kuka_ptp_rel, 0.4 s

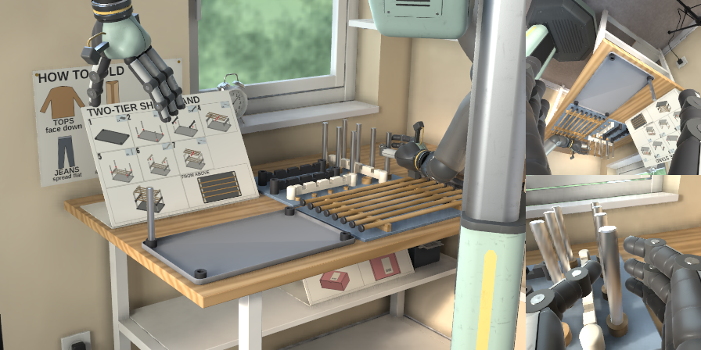R joints -33 9 20 59 45 38 143, 176 -647 104, 67 -74 0, -74 -67 0, 21, tips 0 -21 145, 23 18 146, 0 18 147, -23 19 147. L joints 126 68 -132 108 -71 23 -60, 461 362 404, -4 -26 -96, 99 -14 0, 126, tips 0 76 145, 23 -74 147, 0 -74 147, -23 -74 147. Torso joints 927. Base. Camera -114 1518 666, 28 -92 -29, -96 -29 1

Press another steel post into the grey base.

R: PTP_REL {A1 0.06, A2 0.03, A3 -0.01, A4 -0.03, A5 -0.05, A6 -0.05, A7 -0.06}
R: GRIP(0.0)
R: SET_thumb({thumb_x 0.0, thumb_y 5.3, thumb_z 0.0})
R: SET_index({index_x 0.0, index_y -5.6, index_z 0.1})
R: SET_middle({middle_x 0.0, middle_y -5.6, middle_z 0.1})
R: SET_ring({ring_x 0.0, ring_y -5.6, ring_z 0.0})
L: PTP_REL {A1 -0.11, A2 -0.17, A3 0.01, A4 -0.15, A5 0.09, A6 0.06, A7 0.02}
